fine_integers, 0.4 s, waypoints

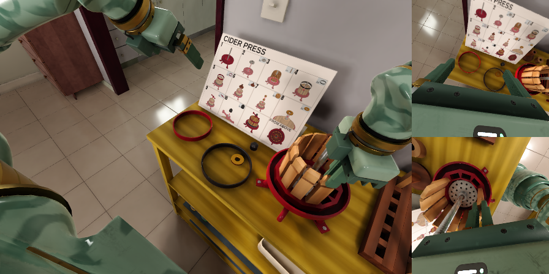R 449 -61 982, -1 0 -100, -93 -36 1, 7. L 456 329 1131, 63 0 -77, -1 -100 0, 110. Base. Camera 147 44 1331, 55 37 -75, 55 -83 0
44948,-6133,98168,25899,-17674,-41,729,45636,32910,113075,29548,-70,10563,11000,0,0,0

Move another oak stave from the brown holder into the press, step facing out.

44924,-6205,97549,25994,-17737,-119,29,45664,32925,113072,29549,-71,10568,11000,-3,2,1
